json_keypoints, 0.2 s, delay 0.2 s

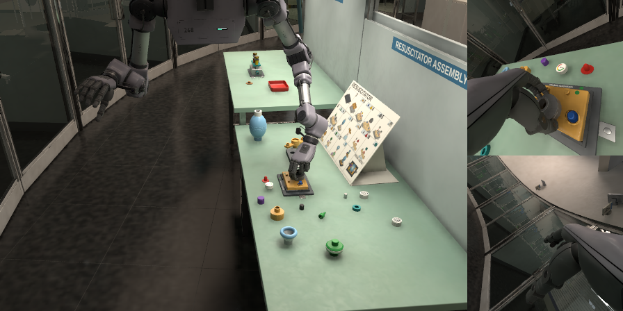R 450 -343 473, 69 -31 -65, 71 12 69, 96, tips 15 -12 123, 26 105 124, 5 106 125, -16 106 122, -40 102 103. L 161 351 53, 0 0 -100, -73 68 0, 50, tips 15 -12 125, 23 -78 125, 5 -77 126, -11 -40 66, -27 -38 59. Base. Camera 1662 25 916, -89 4 -45, 5 100 -2
{"right": {"points": [367.0, -306.4, 551.5, 408.6, -350.6, 432.8, 491.1, -336.4, 513.1], "thumb": [15.0, -12.1, 123.1], "index": [25.9, 105.4, 124.4], "middle": [5.0, 106.3, 125.3], "ring": [-16.1, 106.2, 121.7], "little": [-39.7, 102.0, 103.2]}, "left": {"points": [160.5, 350.2, 172.8, 134.8, 374.6, 52.8, 186.5, 326.7, 52.7], "thumb": [15.3, -11.8, 124.6], "index": [23.3, -77.9, 125.4], "middle": [5.0, -76.7, 125.7], "ring": [-11.3, -39.8, 66.2], "little": [-27.2, -38.1, 59.2]}, "base": [0.0, 0.0, 0.000]}

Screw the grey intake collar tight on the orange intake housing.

{"right": {"points": [367.0, -306.1, 551.3, 408.6, -350.2, 432.6, 491.1, -336.1, 512.9]}, "left": {"points": [159.9, 351.1, 172.9, 145.3, 372.1, 52.9, 174.9, 330.5, 52.9], "thumb": [16.3, -36.8, 120.5], "index": [22.3, -64.6, 123.4], "middle": [5.0, -63.6, 122.4], "ring": [-11.3, -39.9, 61.5], "little": [-27.2, -38.1, 56.3]}}
